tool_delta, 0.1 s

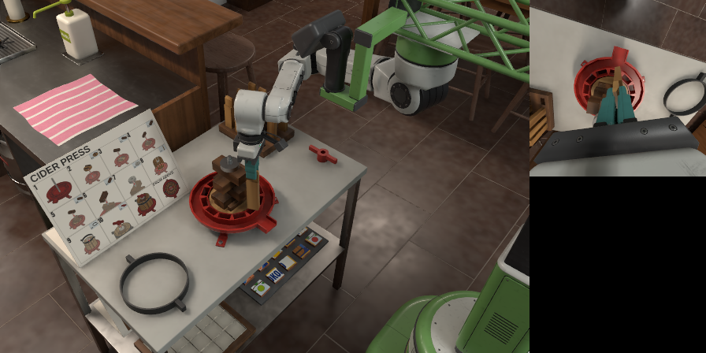R -35 939 1003, 1 100 0, -29 0 -96, 8. Base. Camera 1172, 0 69 72, 100 0 0

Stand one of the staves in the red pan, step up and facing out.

R460534501500499494492 B500500500
